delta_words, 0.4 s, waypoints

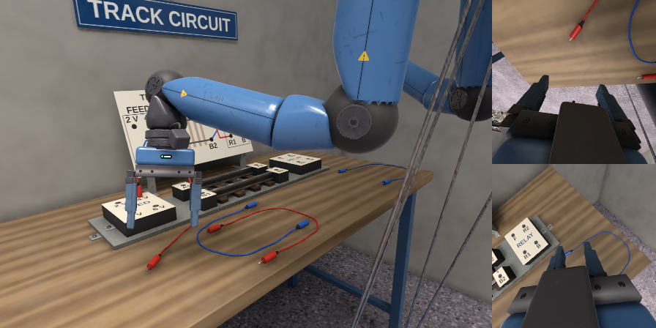R 407 132 1099, -12 77 63, 98 0 19, 38. L -150 221 479, -5 95 -29, 95 14 28, 94. Base. Camera 342, -1 26 97, 100 4 0

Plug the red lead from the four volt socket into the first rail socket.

R right 0 tipaway 0 L left 11 down 20 away 18 tipnear 6 cw 5 tipright 2 close 39 B500500500
